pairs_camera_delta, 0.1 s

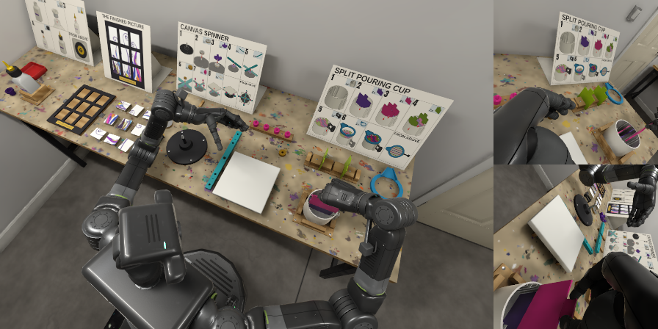R 256 107 751, 13 11 99, -92 -37 16, 12, tips 15 26 124, 15 62 125, 6 45 63, -10 43 56, -22 41 51. L -45 -90 769, 63 77 10, -66 60 -45, 96, tips 15 12 123, 21 -106 124, 4 -106 125, -13 -107 122, -28 -104 102. Camera 899, -2 -47 -88

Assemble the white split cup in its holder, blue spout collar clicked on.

R: position x=+0 y=+3 z=+5 rotation rx=+0.1 ry=+0.0 rz=+0.0 grip=-12 thumb thumb_x=+1 thumb_y=+12 thumb_z=-3 index index_x=+2 index_y=-11 index_z=-3 middle middle_x=+0 middle_y=+0 middle_z=+0 ring ring_x=+0 ring_y=+0 ring_z=+0 little little_x=+1 little_y=-1 little_z=+1 | L: position x=+0 y=+0 z=+0
